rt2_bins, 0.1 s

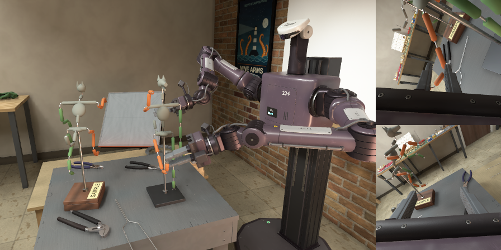R 604 -231 1018, 95 -19 -26, -28 -88 -39, 80. L 689 87 939, 87 -36 -33, -42 -18 -89, 21. Base. Camera 1003 791 1281, -45 -85 -28, -88 47 0

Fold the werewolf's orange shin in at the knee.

0 128 128 128 128 128 128 70 129 125 127 107 133 130 206 128 128 128
